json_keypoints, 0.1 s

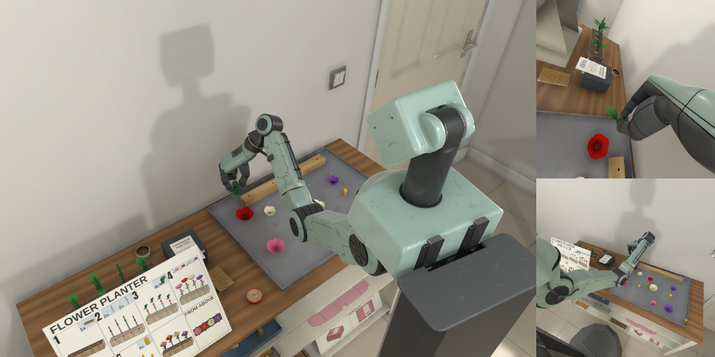R 711 103 180, -1 3 -100, 23 97 2, 1, tips 20 41 148, 21 69 150, 8 53 83, -13 49 74. Base. Camera -337 438 1215, 68 -30 -67, -41 -91 -1
{"arm": {"points": [711.6, 100.1, 300.1, 708.3, 93.0, 179.9, 713.1, 113.5, 180.4], "thumb": [19.5, 41.1, 148.4], "index": [21.5, 69.4, 150.1], "middle": [8.1, 53.2, 82.5], "ring": [-13.2, 49.3, 73.6]}, "base": [0.0, 0.0, 0.000]}

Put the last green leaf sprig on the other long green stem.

{"arm": {"points": [697.4, 160.4, 310.9, 694.9, 154.4, 190.6, 697.0, 174.2, 191.3], "thumb": [19.5, 44.1, 147.7], "index": [22.2, 66.1, 149.4], "middle": [8.1, 53.1, 82.3], "ring": [-13.2, 48.8, 74.2]}, "base": [0.0, 0.0, -0.001]}
